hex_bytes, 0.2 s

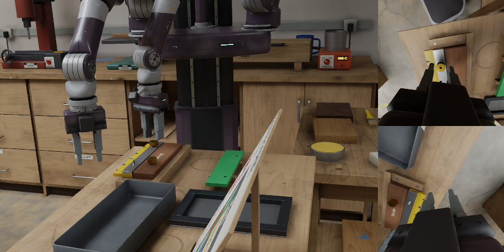R -265 387 1079, 0 100 0, -95 0 -32, 38. L -122 401 1294, 1 100 0, 81 0 -59, 35. Base. Camera 478, -1 28 96, 100 5 0

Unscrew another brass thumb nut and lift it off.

8008008008008008009967FE7F689D7FD80782DA0A800800800
